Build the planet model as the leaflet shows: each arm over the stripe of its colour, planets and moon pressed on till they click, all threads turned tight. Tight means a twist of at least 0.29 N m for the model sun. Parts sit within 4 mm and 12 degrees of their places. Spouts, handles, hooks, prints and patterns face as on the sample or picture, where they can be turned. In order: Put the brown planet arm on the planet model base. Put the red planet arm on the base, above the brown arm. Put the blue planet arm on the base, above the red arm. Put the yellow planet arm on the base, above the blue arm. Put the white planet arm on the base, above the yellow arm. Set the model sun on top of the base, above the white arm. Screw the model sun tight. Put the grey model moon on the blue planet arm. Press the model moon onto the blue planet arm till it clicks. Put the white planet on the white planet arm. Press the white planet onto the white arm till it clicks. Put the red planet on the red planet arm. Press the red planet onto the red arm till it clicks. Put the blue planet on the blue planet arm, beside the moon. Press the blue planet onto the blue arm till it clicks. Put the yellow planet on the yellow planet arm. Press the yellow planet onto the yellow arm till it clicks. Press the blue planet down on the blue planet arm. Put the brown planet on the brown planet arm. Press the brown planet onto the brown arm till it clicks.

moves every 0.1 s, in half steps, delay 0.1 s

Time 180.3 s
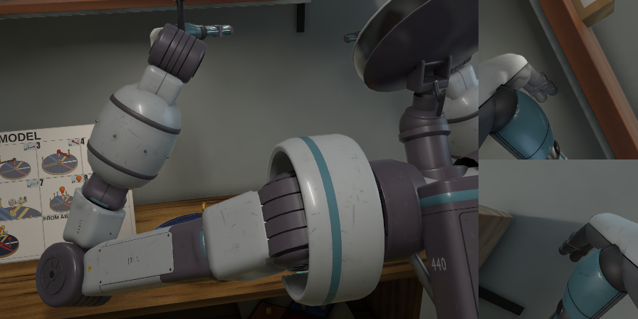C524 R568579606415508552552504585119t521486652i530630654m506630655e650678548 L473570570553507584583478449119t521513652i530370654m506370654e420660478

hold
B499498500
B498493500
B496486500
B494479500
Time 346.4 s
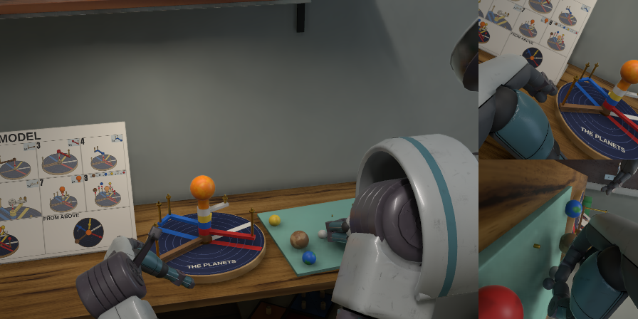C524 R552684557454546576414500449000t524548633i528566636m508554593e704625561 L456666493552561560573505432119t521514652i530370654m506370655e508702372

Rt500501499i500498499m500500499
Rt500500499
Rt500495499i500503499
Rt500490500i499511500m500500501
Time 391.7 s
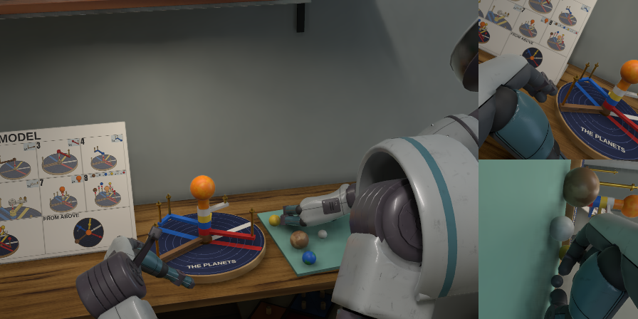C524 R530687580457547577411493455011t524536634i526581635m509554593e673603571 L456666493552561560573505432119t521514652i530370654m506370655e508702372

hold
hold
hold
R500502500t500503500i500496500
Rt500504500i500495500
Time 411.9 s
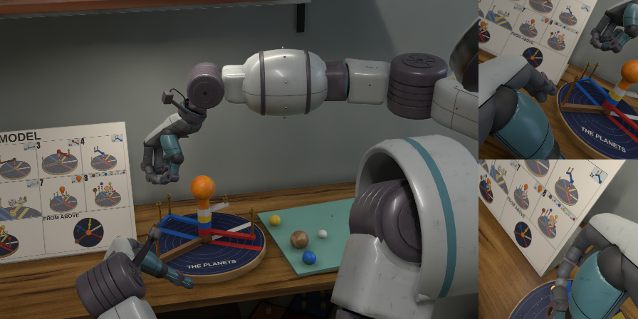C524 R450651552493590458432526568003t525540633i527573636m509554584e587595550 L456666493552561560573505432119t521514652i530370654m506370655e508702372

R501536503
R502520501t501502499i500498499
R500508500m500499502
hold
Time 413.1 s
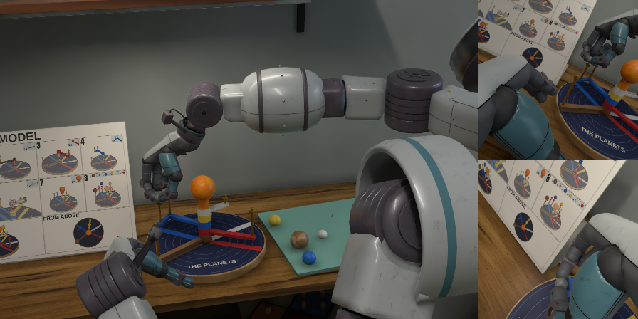C524 R449662552493591458430525567003t525540633i527573636m509554584e587602551 L456666493552561560573505432119t521514652i530370654m506370655e508702372

R498502499
R498504499
R500504500
R500504500
R500506500
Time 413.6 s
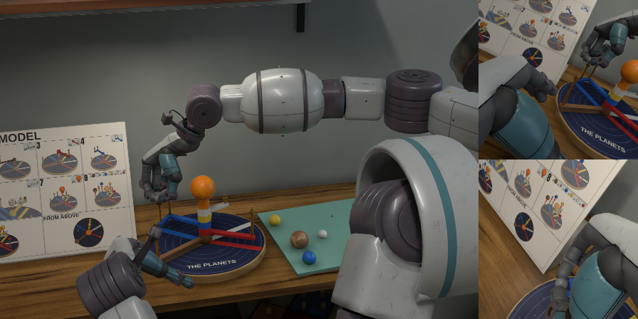C524 R448662552493591458430525567003t525540633i527573636m509554584e587603550 L456666493552561560573505432119t521514652i530370654m506370655e508702372

R500506500
R500504500
hold
hold
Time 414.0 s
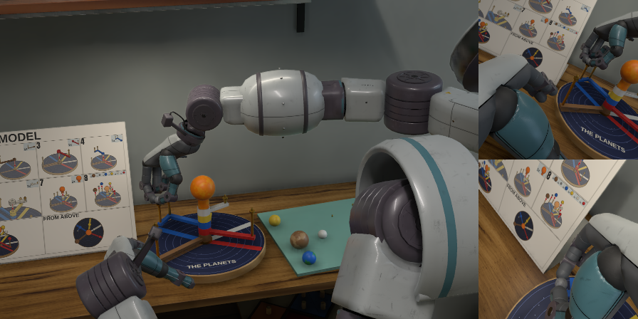C524 R448663552493591458430525567003t525540633i527573636m509554584e587603550 L456666493552561560573505432119t521514652i530370654m506370655e508702372

hold
Rt500501499i500499499
R500502500t501500500i500499500
Rt500499500i500501500
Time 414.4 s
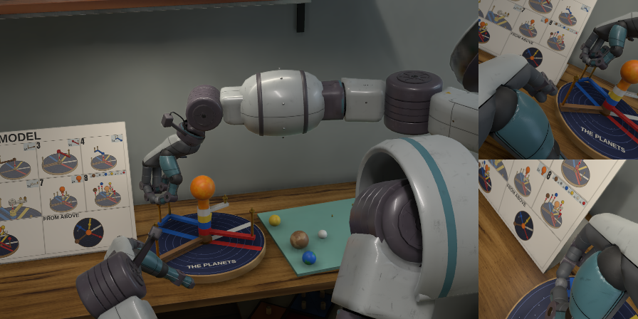C524 R448663552493591458430525567004t525540633i527573636m509554584e587603550 L456666493552561560573505432119t521514652i530370654m506370655e508702372

hold
Rt500499500i500501500
R500494500t500498500i500502500
R500470500503500499500t500494501i499506500
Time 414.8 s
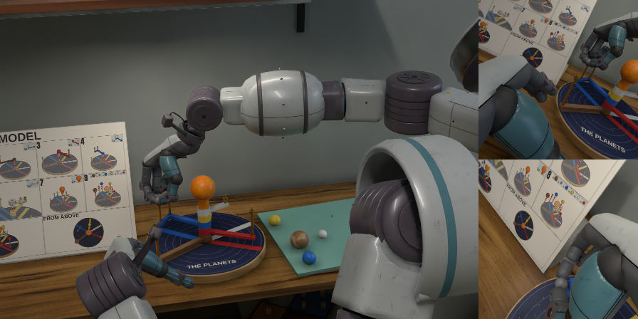C524 R448664552493591458430525567006t525538633i527574636m509554584e587603550 L456666493552561560573505432119t521514652i530370654m506370655e508702372

R500440500505498498500t500495500i499507499m500500504
R501410498513496501500t499498499m500500506e500438496
R503406499521494500500m500500506e504424493
R504468502525494500500t500501500m500500504
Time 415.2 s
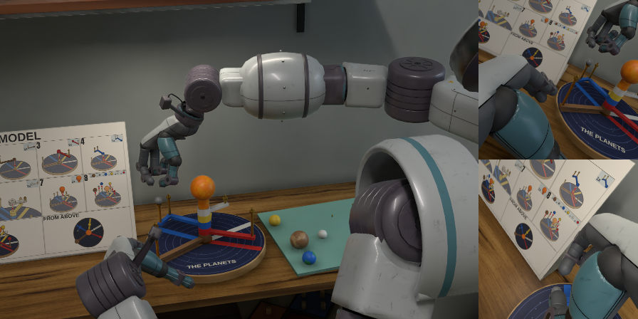C524 R448649552493593465429520567013t524534633i526581635m509554589e587596550 L456666493552561560573505432119t521514652i530370654m506370655e508702372

R504540502523494499500m500500503e501508503
R500552504e500528504
R498522504504498500500
hold
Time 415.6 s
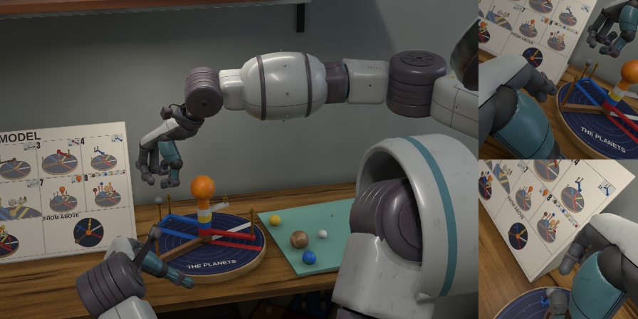C524 R449653553495597476427512567013t524535633i526581635m509554592e587593550 L456666493552561560573505432119t521514652i530370654m506370655e508702372

hold
hold
hold
hold
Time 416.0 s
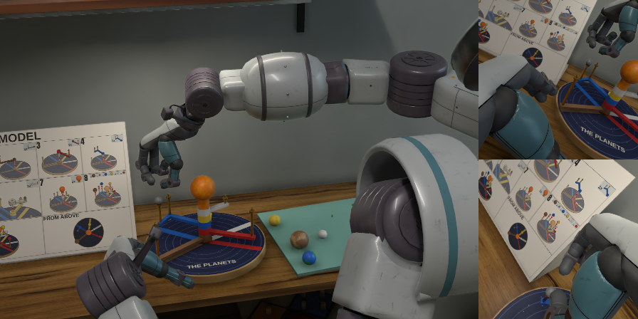C524 R449653553495597477427512567013t524535633i526581635m509554593e587593550 L456666493552561560573505432119t521514652i530370654m506370655e508702372

R500502500
hold
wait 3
Rt500497505i500505507m499500505
Rt500484515i500520517m499502524
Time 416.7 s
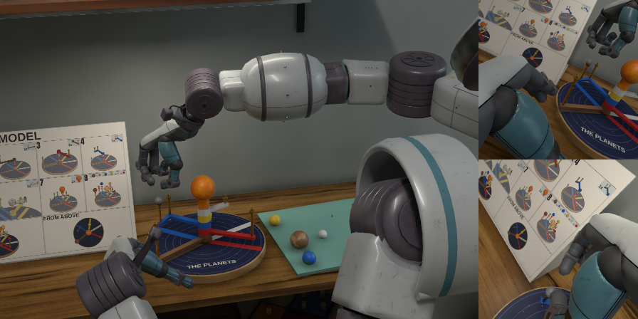C524 R449653553495597477427512567013t524534634i526582636m509554593e587593550 L456666493552561560573505432119t521514652i530370654m506370655e508702372

Rt499468519i504536518m498528550
Rt501460512i505537509m500567552
Rt499469503i506521502m502563532
Rt497484498i505507499m503544508
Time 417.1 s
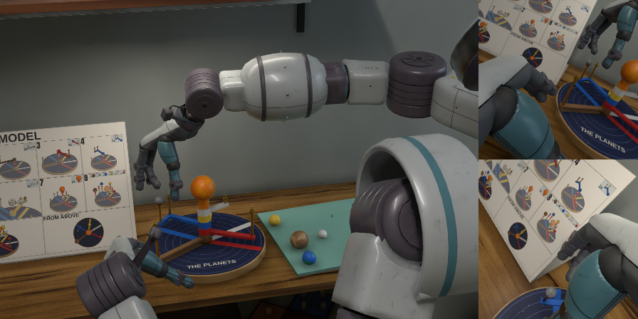C524 R449653553495597477427512567096t525496654i530624655m507600653e587593550 L456666493552561560573505432119t521514652i530370654m506370655e508702372

Ri503504499m501519500
hold
Rm500503500
hold
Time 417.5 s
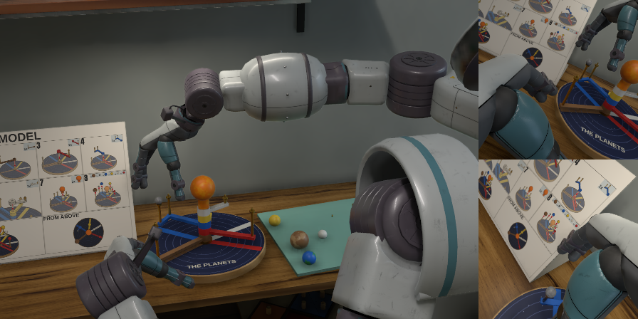C524 R449653553495597477427512567119t522487652i533630654m509629655e587593550 L456666493552561560573505432119t521514652i530370654m506370655e508702372

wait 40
Rt500505502i500497501
Rt500510502i500493501m500496500
Ri500493501m500495500
Ri500495500
Rt500503500i500496500m500495500
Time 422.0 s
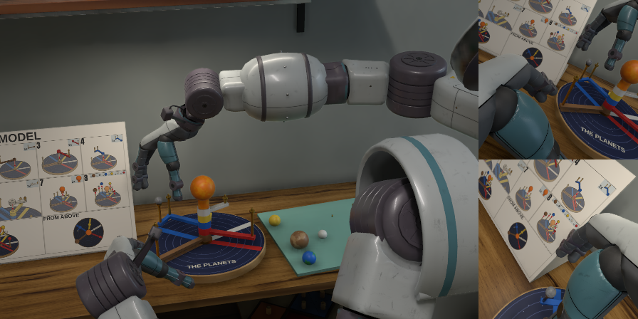C524 R449653553495597477427512567108t521496654i533622655m509626655e587593550 L456666493552561560573505432119t521514652i530370654m506370655e508702372

Rt500503500i500496500m500495500
Rt500503500i501496500m500495500
Rt500503500i501496500m500495500
Rt500503500i500496500m500495500
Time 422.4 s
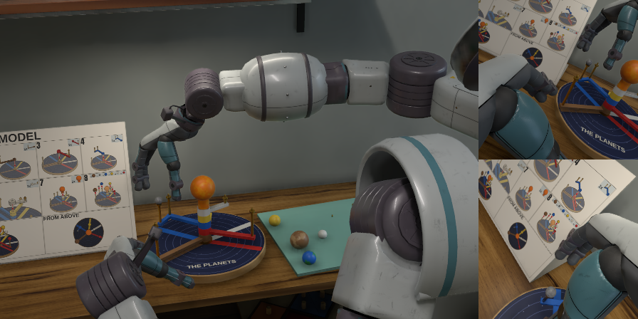C524 R449653553495597477427512567100t521499654i533617655m509621655e587593550 L456666493552561560573505432119t521514652i530370654m506370655e508702372

Rt500503500i500496500m500495500
Rt500503500i500496500m500495500
Ri500496500m500495500
Rt500502500i500496500m500495500
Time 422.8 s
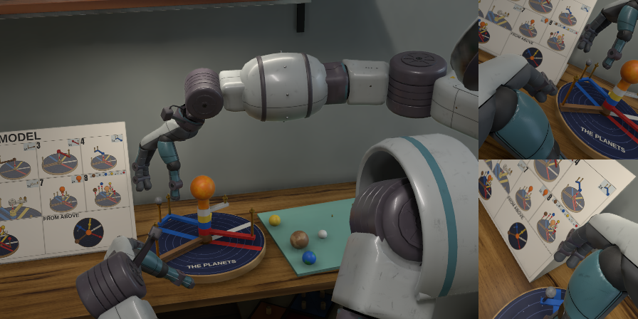C524 R449653553495597477427512567089t522503654i534611655m509614655e587593550 L456666493552561560573505432119t521514652i530370654m506370655e508702372

Rt500502500i500496500m500495500
Rt500502500i500496500m500495500
Rt500502500i500496500m500495500
Rt500502500i500496500m500495500
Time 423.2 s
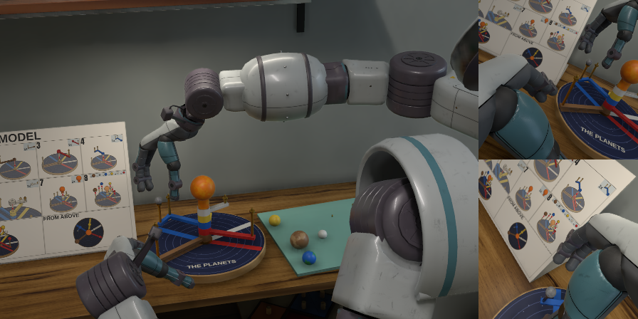C524 R449653553495597477427512567081t522506654i534606655m509607655e587593550 L456666493552561560573505432119t521514652i530370654m506370655e508702372

Rt500503500i500496500m500495500
Ri500496500m500495500
Rt500503500i500495500m500495500
Rt500503500i500495500m500495500
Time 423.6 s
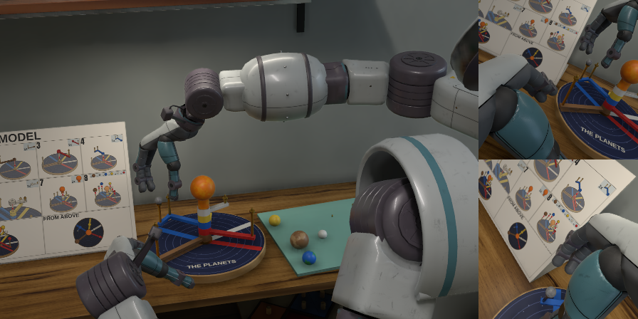C524 R449653553495597477427512567072t522508654i534601655m509601655e587593550 L456666493552561560573505432119t521514652i530370654m506370655e508702372

Rt500503500i500495500m500495500
Rt500503500i500495500m500495500
Rt500504500i500495500m500495500
Rt500504500i500494500m501495500
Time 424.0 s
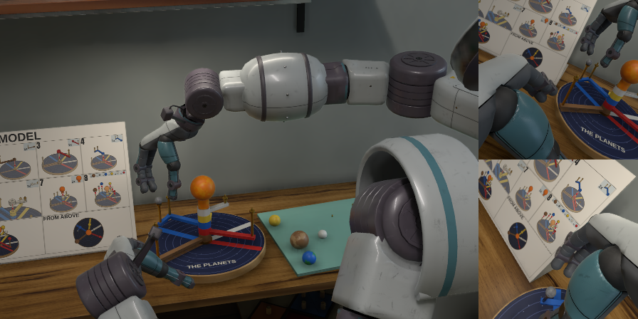C524 R449653553495597477427512567062t522512654i534595655m509594655e587593550 L456666493552561560573505432119t521514652i530370654m506370655e508702372

Rt500504500i500494500m501495500
Rt500505500i500494500m500495500
Rt500505500i500494500m500495500
Rt500506500i500494500m500495500
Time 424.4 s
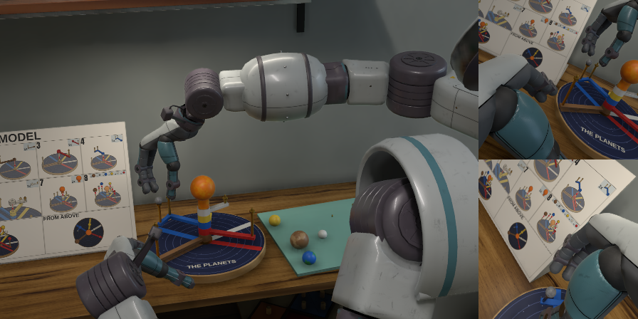C524 R449653553495597477427512567050t522518654i534587655m509588655e587593550 L456666493552561560573505432119t521514652i530370654m506370655e508702372

Rt500506500i500494500m500495500
Rt500506500i500494500m500495500
Rt500506500i500494500m500495500
Rt500507500i500494500m500495500
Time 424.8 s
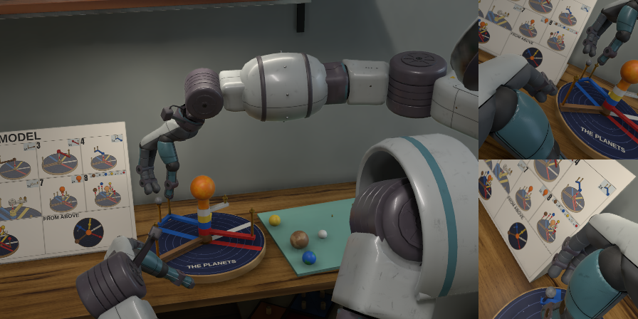C524 R449653553495597477427512567035t522525654i534579655m509581655e587593550 L456666493552561560573505432119t521514652i530370654m506370655e508702372

Rt500507500i500494500m500494500
Rt500507500i500494500m500494500
Rt500507500i500493500m500494500
Rt499507500i500493500m500494500
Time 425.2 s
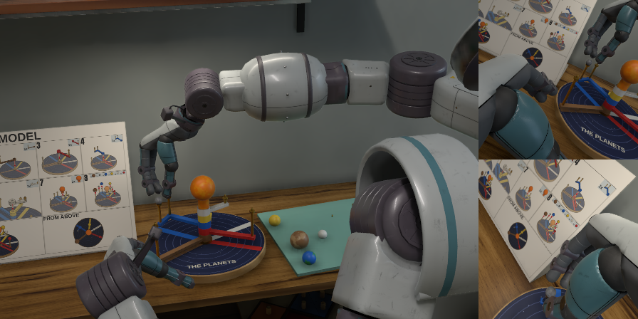C524 R449653553495597477427512567019t522533654i534572655m509574655e587593550 L456666493552561560573505432119t521514652i530370654m506370655e508702372

Rt499507499i500494499m500494499
Rt500507499i500496499m500494499
Rt500506500m500495500
Rt500505500
